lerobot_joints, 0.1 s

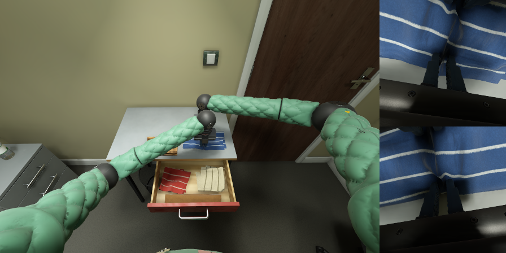R joints 72 31 -94 92 79 -79 -118, 762 -78 815, -11 1 -99, 0 100 1, 14. L joints 40 15 -60 101 39 -105 64, 673 -77 815, 7 0 -100, 0 -100 0, 13. Torso joints 756. Base. Head 0 46. Camera 144 -1 1516, 69 0 -72, 0 -100 0
{"right_j1.pos": 71.6, "right_j2.pos": 31.5, "right_j3.pos": -94.3, "right_j4.pos": 92.0, "right_j5.pos": 79.0, "right_j6.pos": -79.4, "right_j7.pos": -118.0, "right_grip.pos": 12, "left_j1.pos": 40.0, "left_j2.pos": 15.5, "left_j3.pos": -60.2, "left_j4.pos": 101.4, "left_j5.pos": 39.2, "left_j6.pos": -104.5, "left_j7.pos": 64.2, "left_grip.pos": 12, "t1.pos": 755.9, "forward.pos": 0.0, "left.pos": 0.0, "turn_left.pos": 0.0, "pan.pos": 0.0, "tilt.pos": 45.9}

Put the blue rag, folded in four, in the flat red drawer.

{"right_j1.pos": 71.5, "right_j2.pos": 31.4, "right_j3.pos": -94.5, "right_j4.pos": 91.9, "right_j5.pos": 78.8, "right_j6.pos": -79.4, "right_j7.pos": -118.0, "right_grip.pos": 9, "left_j1.pos": 39.9, "left_j2.pos": 15.5, "left_j3.pos": -60.3, "left_j4.pos": 101.2, "left_j5.pos": 39.1, "left_j6.pos": -104.3, "left_j7.pos": 64.2, "left_grip.pos": 8, "t1.pos": 755.3, "forward.pos": 0.0, "left.pos": -0.1, "turn_left.pos": 0.0, "pan.pos": 0.0, "tilt.pos": 45.8}
